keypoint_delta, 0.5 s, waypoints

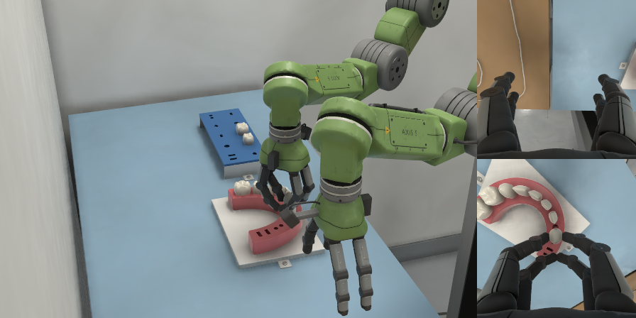R 75 756 1113, 0 100 0, 84 0 -55, 16, tips 18 -17 146, 18 15 146, -18 6 142, -18 -6 143. L 136 689 819, 0 100 0, -27 0 96, 126, tips 18 74 147, 18 -74 147, -18 -74 147, -18 74 147. Base. Camera 1677, -1 51 86, 100 2 0

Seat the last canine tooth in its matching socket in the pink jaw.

R499501501512499493488499509t500510496i500485494m500495498r500505498 L500500500 B500500500
